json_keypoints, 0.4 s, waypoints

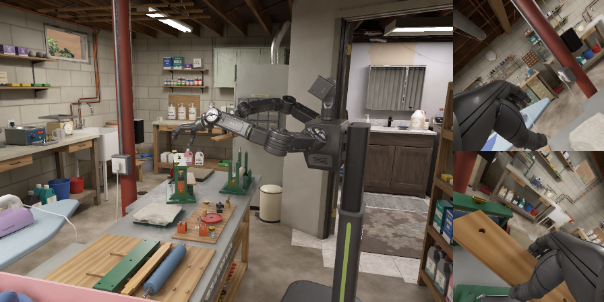R 650 -64 365, 7 -2 -100, 97 -22 7, 55, tips 13 3 105, 17 71 106, 4 71 105, -10 71 102, -23 68 92. L 581 511 421, 43 3 -90, -88 -19 -43, 56, tips 13 -5 104, 18 -74 105, 3 -74 105, -10 -75 102, -23 -74 92. Base. Camera -245 1649 667, 46 -87 -20, -88 -47 2
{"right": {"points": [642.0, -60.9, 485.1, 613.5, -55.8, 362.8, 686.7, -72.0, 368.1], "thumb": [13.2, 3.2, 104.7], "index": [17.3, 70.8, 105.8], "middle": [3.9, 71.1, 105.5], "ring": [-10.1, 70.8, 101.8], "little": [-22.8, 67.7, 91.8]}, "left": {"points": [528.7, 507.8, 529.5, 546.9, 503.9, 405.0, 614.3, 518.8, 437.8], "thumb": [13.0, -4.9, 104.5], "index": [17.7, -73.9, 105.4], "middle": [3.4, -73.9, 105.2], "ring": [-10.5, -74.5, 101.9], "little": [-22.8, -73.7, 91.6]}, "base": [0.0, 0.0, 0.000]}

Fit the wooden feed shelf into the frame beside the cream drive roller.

{"right": {"points": [540.9, -117.5, 407.5, 529.5, -117.7, 284.2, 589.9, -121.3, 293.8], "thumb": [13.2, 21.8, 103.7], "index": [17.6, 60.8, 104.5], "middle": [3.3, 65.3, 104.1], "ring": [-10.4, 68.5, 102.3], "little": [-22.7, 68.3, 91.9]}, "left": {"points": [528.6, 507.7, 529.6, 547.0, 504.1, 405.1, 613.9, 518.8, 437.7], "thumb": [13.1, -4.6, 104.5], "index": [18.1, -74.1, 105.5], "middle": [3.6, -74.1, 105.2], "ring": [-10.4, -75.9, 101.9], "little": [-22.8, -73.7, 91.7]}, "base": [0.0, -0.1, -0.001]}
